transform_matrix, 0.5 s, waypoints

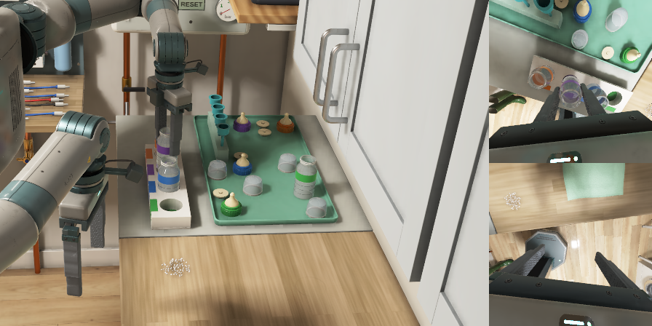R 375 -281 183, 0 0 -100, 0 -100 0, 128. L 401 309 104, 0 0 -100, 70 -72 0, 51. Base. Camera 715 -1343 1052, -6 86 -51, 99 12 8
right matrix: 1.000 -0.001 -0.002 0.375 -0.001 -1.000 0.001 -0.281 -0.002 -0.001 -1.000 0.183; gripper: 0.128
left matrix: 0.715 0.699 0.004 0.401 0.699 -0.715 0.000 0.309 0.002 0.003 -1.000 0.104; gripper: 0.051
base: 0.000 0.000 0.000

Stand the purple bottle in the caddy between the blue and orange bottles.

right matrix: 1.000 -0.001 -0.003 0.375 -0.001 -1.000 0.001 -0.281 -0.003 -0.001 -1.000 0.183
left matrix: 0.715 0.699 0.004 0.401 0.699 -0.715 0.000 0.309 0.003 0.003 -1.000 0.069; gripper: 0.043
